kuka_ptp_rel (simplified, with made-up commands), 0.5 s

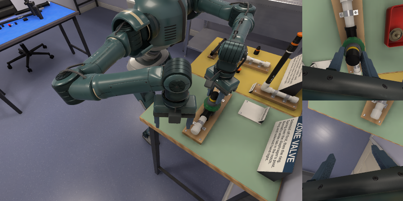R joints 96 79 -80 112 -83 104 87, 380 -387 182, 0 0 -100, 81 59 0, 86. L joints 93 -14 -86 65 91 -94 -30, 419 -157 132, 0 0 -100, -94 34 1, 38. Torso joints 379. Base. Camera 522 -623 638, -44 45 -77, 76 65 -6

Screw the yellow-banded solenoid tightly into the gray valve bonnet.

L: PTP_REL {A1 -0.10, A2 -0.09, A3 0.09, A4 0.00, A5 -0.35, A6 -0.12, A7 59.91}
